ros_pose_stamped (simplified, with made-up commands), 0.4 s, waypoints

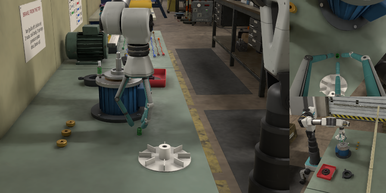R 433 19 39, 0 0 -100, -100 0 0, 30, tips 0 -22 200, 19 10 199, -18 11 199. Base. Camera 429 1027 466, -1 -95 -32, -100 1 -1
pose: {position: {x: 0.4329, y: 0.0194, z: 0.0390}, orientation: {x: -0.708, y: 0.706, z: 0.000, w: 0.000}}
gripper: {position: 0.0300}
thumb: {thumb_x: 0.0000, thumb_y: -0.0218, thumb_z: 0.1997}
index: {index_x: 0.0189, index_y: 0.0104, index_z: 0.1990}
middle: {middle_x: -0.0180, middle_y: 0.0106, middle_z: 0.1992}
base: {forward: 0.0000, left: 0.0000, turn_left: 0.000}

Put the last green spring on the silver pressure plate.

pose: {position: {x: 0.4347, y: 0.0190, z: 0.0171}, orientation: {x: -0.708, y: 0.706, z: 0.000, w: 0.001}}
thumb: {thumb_x: 0.0000, thumb_y: -0.0213, thumb_z: 0.1992}
index: {index_x: 0.0185, index_y: 0.0110, index_z: 0.1990}
middle: {middle_x: -0.0173, middle_y: 0.0104, middle_z: 0.1991}
base: {forward: -0.0001, left: 0.0002, turn_left: 0.000}
